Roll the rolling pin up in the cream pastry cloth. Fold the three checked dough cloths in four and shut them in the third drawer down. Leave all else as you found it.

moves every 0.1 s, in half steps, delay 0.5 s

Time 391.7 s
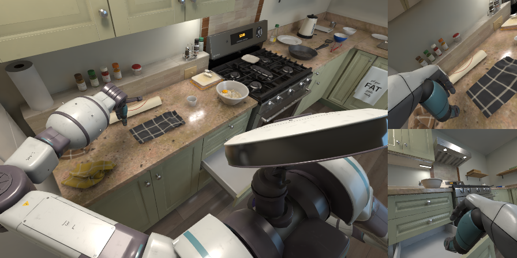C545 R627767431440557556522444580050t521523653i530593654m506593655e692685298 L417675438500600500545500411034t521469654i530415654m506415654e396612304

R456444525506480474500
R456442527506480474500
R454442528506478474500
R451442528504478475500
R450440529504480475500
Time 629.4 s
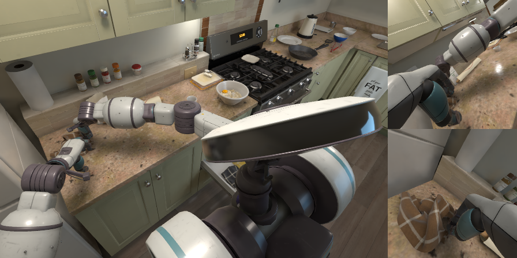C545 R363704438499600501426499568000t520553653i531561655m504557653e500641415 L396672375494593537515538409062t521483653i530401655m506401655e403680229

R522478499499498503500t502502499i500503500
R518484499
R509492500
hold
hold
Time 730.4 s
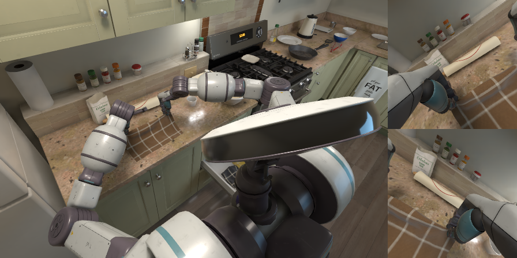C545 R464690478500600500437500578000t522546654i531561655m507559654e598632450 L416693437500600500562500422000t518451653i530440654m506438655e407680312

R491452512 L493452511e492468518
R489452513 L491454512
R489454513 L489456513
R491462512 L491460512
R494470510 L493470511
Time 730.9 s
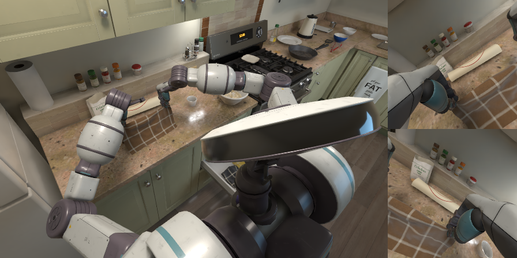C545 R463676480500600500437501578000t522546654i531561655m507559654e596626451 L414679439500600500562500422000t518451653i530440654m506438655e405673318

R495478507 L495478507
L498490504
R498496501
L500500500
hold
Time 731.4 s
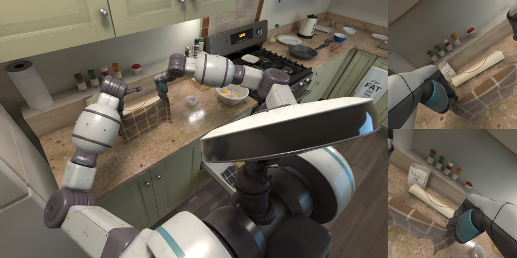C545 R461666483500600499437501578000t522546654i531561655m507559654e593622451 L412668442500600500563499422000t518451653i530440654m506438655e404666323

hold
hold
hold
hold
hold
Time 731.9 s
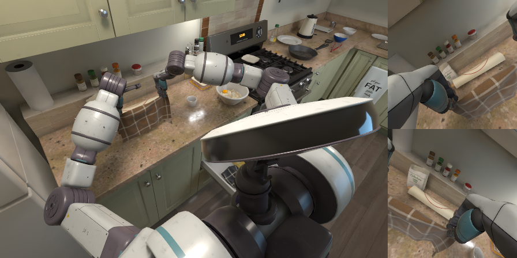C545 R460664484500600499437501578000t522546654i531561655m507559654e592622451 L411667443500600500562500422000t518451653i530440654m506438655e404665323

hold
hold
hold
hold
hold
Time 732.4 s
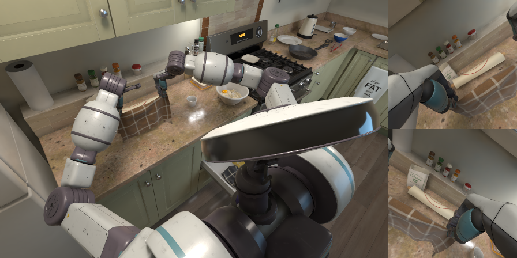C545 R460664484500600500437501578000t522546654i531561655m507559654e592622451 L411667443500600500562500422000t518451653i530440654m506438655e404665323

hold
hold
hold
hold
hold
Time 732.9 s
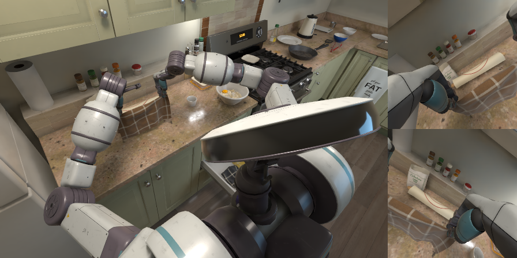C545 R460664484500600500437501578000t522546654i531561655m507559654e592622451 L411667443500600500563500422000t518451653i530440654m506438655e404665323

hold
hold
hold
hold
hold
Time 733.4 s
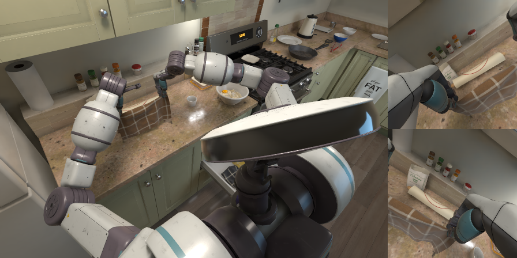C545 R460664484500600500437501578000t522546654i531561655m507559654e592622451 L411667443500600500563500422000t518451653i530440654m506438655e404665323

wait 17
R500508500e502496499 L500508500
R502518499 L500516500
R503528498 L501528497
R504536495 L504534495
R505536493 L507536492
R509532488 L509534488
R515532482 L512532481
R518528476 L517526477
R520522470e524504498 L521524472
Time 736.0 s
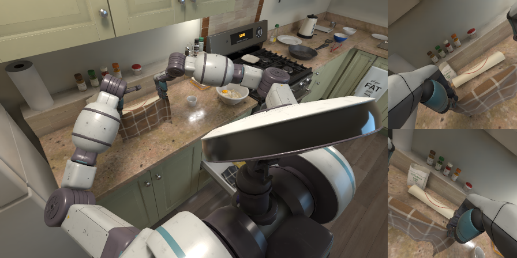C545 R461668483500600499437501578000t522546654i531561655m507559654e593623451 L412671442500600499562499422000t518451653i530440654m506438655e405668322

R522522467e526502497 L523524468
R525522467 L525522467
R523522468 L523520468
R524524470 L524522470e495514475
R523522471 L523524471
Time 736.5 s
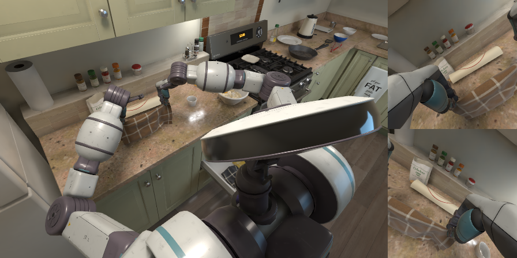C545 R464676479500600500437500578000t522546654i531561655m507559654e597626450 L415679438500600500562500422000t518451653i530440654m506438655e405674316

R522520469 L521520472
R521522472 L521524472
R521526472 L521526472
R519530473e516506496 L520528475
R518530476e516504496 L518532476
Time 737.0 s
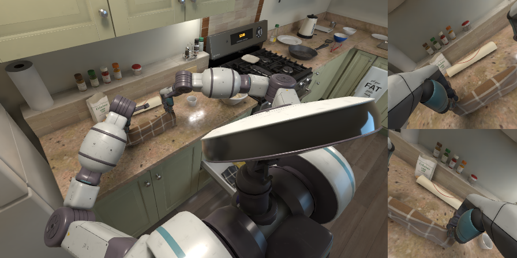C545 R470682471500600500437500578000t522546654i531561655m507559654e604629449 L421685430500600500562500422000t518451653i530440654m506438655e404679310

R518530476 L518532476
R518532476 L517532474
R518534476 L518532476
R518532476 L517532477
R518532476 L517532477
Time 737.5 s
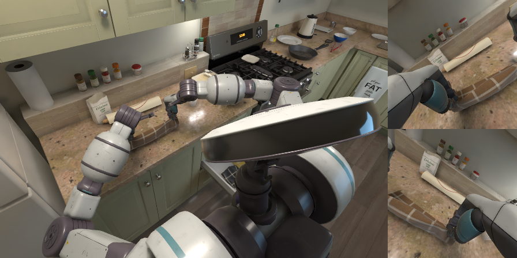C545 R475689464500600500437500578000t522546654i531561655m507559654e609631448 L427692423500600500562500422000t518451653i530440654m506438655e405684303

R518530476 L517532477
R518530476 L518532476
R518532476 L518530476
R518532476e511506496 L518532476e502512476
R518528478 L518530478e502510478
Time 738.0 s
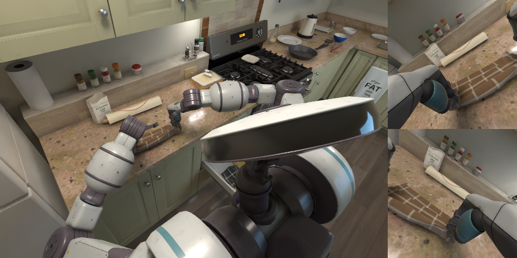C545 R480696458500600500437500578000t522546654i531561655m507559654e613634447 L431699417500600500562500422000t518451653i530440654m506438655e406688298

R514524480 L514526480
R512520484 L512520484
R507516489 L507514489
R504508495 L504508495
R501504497
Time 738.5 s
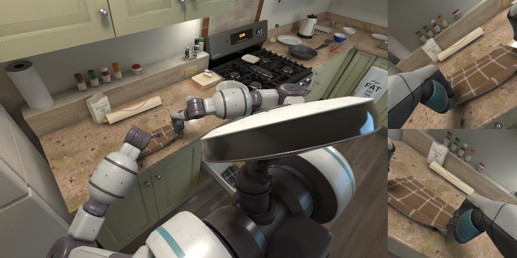C545 R485705451500600500437500578000t522546654i531561655m507559654e617637445 L436708410500600500562500422000t518451653i530440654m506438655e407693290

hold
hold
hold
Rt503531487i498482492m499495496 Lt507471487i498517492m500508495
Rt501511495i499502500m498509499 Lt505491495i499498499m499494498
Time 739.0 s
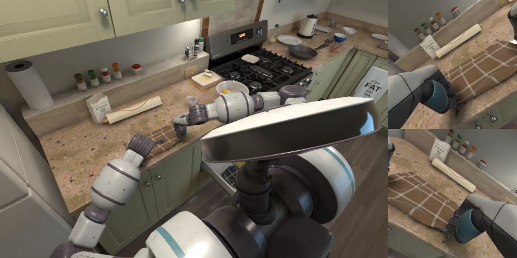C545 R487709448500600500437500578000t522546654i531561655m507559654e619638444 L438712407500600500562500422000t518451653i530440654m506438655e408695288

Rt500491499i500516500m499520500 Lt503511499i499481500m500482500
Rt502485500i503520500m500518501 Lt503516501i500477501m500485500
Rt502482501i502518498m500518501 Lt504520502i499478500m500483501
Rt500490501i501511500m500509501 Lt501511501i500490500m500492500
Rt500497500i500503500m500504500 Lt500503500i499498500m500496500
Rt500501500
Rt500501500
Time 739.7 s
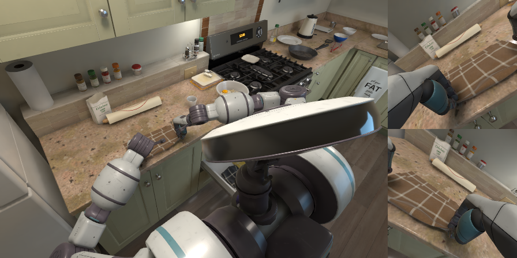C545 R487709448500600500437500578004t521546652i529569655m506571653e619638444 L438712407500600500562500422004t520453652i530431654m506427654e408695288

Ri500499500 Li500501500
hold
hold
R500492500 L500492500
R500482500 L500482500
R500470500 L500470500
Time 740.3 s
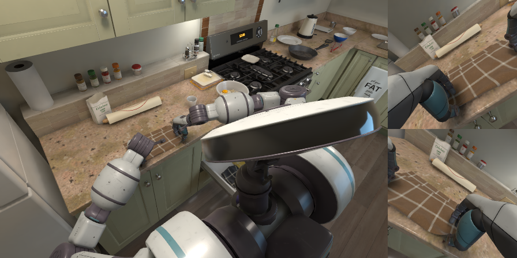C545 R487709448500600500437500578030t522532653i530583654m506583654e619638444 L438712407500600500562500422030t521468653i530417655m506416654e408695288

R498462501 L499462498
R498460504 L498460501
R496466505 L497466502
R492480509 L493482508
R484492516 L487492517
R474502524e475496509 L479502528e495490516
R467506530e469496511 L475504537e496488518
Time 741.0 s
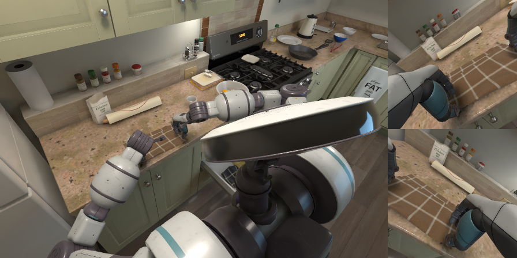C545 R487702448500600500437500578030t522533653i530583654m506583654e619636445 L438705407500600500562500422030t521468653i530417655m506417654e407692291

R468508532 L475508537
R475512528 L478510531
R481520522 L482520524
R483526519 L484526521
R484532516 L488532519
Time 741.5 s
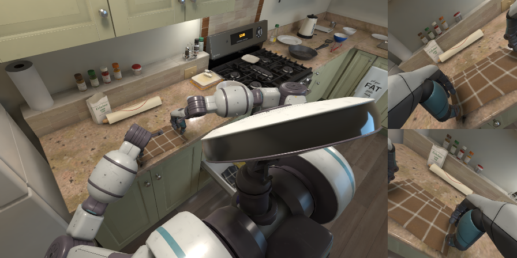C545 R483699452500600500437501578030t522533653i530583654m506583654e614635446 L435702411500600499562499422030t521468653i530417655m506417654e406690295

R485536513 L490534515
R490532510 L493532511
R494524506 L495524507
R498514504 L498514501
L500506500
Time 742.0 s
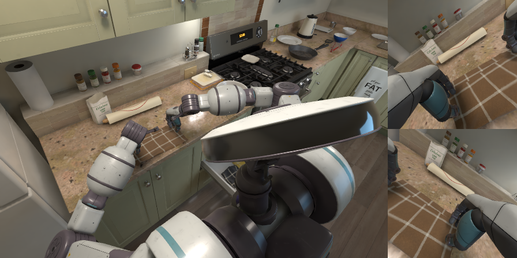C545 R477704458501600499437501578030t522533653i530583654m506583654e609638447 L430707419500600499562499422030t521467653i530417655m506417654e408691297

R500500500
hold
hold
R500502500
L502502499
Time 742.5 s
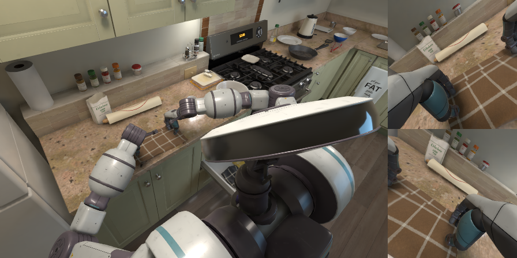C545 R475710461500600499437501578030t522533653i530583654m506583654e607640447 L428713421500600499562499422030t521467653i530417655m506417654e409693296

R500502500
R500502500 L500502500
R500504500 L498502501
R500504500
R500504500 L500504500
hold
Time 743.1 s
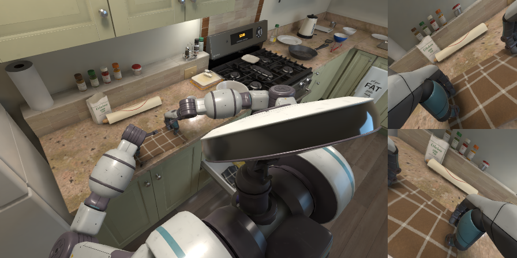C545 R475711461500600500437501578030t522533653i530583654m506583654e607640447 L429714421500600500562500422030t521467653i530417655m506417654e409693296

R500504500 L502504499
R500504500 L500502500
L500502500
hold
hold
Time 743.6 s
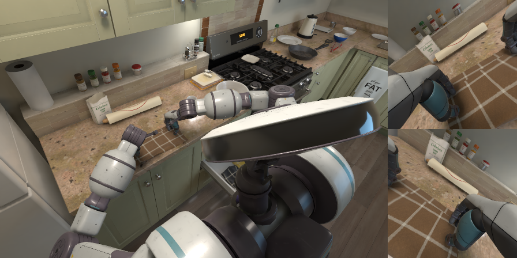C545 R475711461500600500437500578030t522533653i530583654m506583654e607641447 L428714421500600500562500422030t521467653i530417655m506417654e409693296

L498500501
R499502503 L497502506
R498504505 L495502512
R498504508 L493504516
R498504508 L492502514
R498504508 L492502514
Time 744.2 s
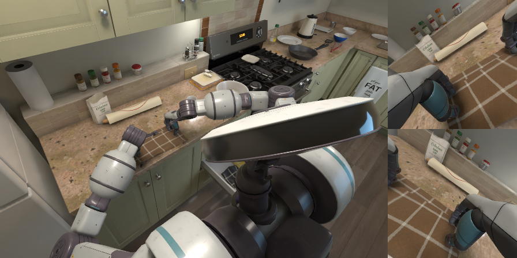C545 R475712461500600500437500578030t522533653i530583654m506583654e607641447 L428715421500600500562500422030t521467653i530417655m506417654e409693296

R497504506 L493502513
R497502506 L492504514
R498502505 L493504513
R500502504
R499502503
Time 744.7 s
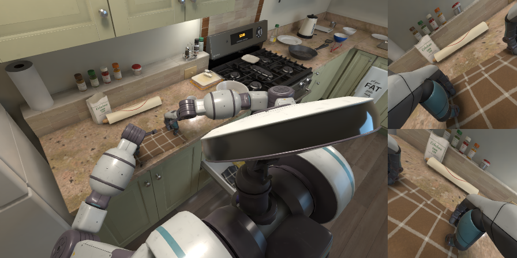C545 R474713462500600499437501578030t522533653i530583654m506583654e607641447 L427715424500600499562499422030t521467653i530417655m506417654e409693298

hold
hold
R500492500502502499500t500498500i500503500m500503500 L500496500t500502500i501496500m500497500
R500484500t500494500i500506500m500506500 L499486498500502500500t500507500i501491500m500493501
R502474499500504500500t500493500i500507500m500507500 L501476497501504502500t500508500i500490500m500491500
